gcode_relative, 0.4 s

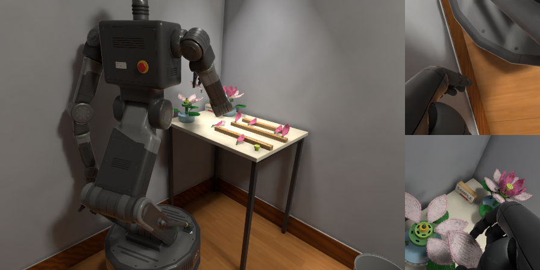R 408 -70 1008, 2 25 -97, 99 -10 0, 27, tips 16 17 124, 15 74 126, 7 45 62, -10 43 56, -22 41 51. L -154 289 415, -67 10 -73, -74 -3 67, 96, tips 15 12 123, 21 -106 124, 4 -106 125, -13 -107 122, -28 -104 102. Base. Camera -910 -615 1256, 87 33 -36, 37 -93 3

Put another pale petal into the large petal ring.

T1 G91 G1 X4.9 Y74.6 Z-13.4 A0.6 B0.2 C15.6 S12.1
